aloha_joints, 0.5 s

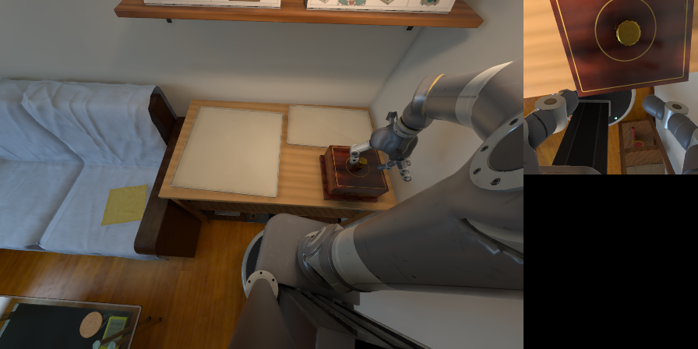R joints 31 -4 11 128 -17 66 54, 400 -119 251, 0 0 -100, -4 -100 0, 70, tips 0 -48 175, 30 125 157, 0 46 177, -30 122 159. Torso joints 699. Base. Camera 1 172 788, 44 11 -89, 24 -97 0
[0.538, -0.072, 0.193, 2.230, -0.296, 1.157, 0.935, 0.46, 0.000, -0.048, 0.175, 0.030, 0.125, 0.157, 0.000, 0.046, 0.177, -0.030, 0.122, 0.159, 0.699, 0.000, 0.000, 0.000]

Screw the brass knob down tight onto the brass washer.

done
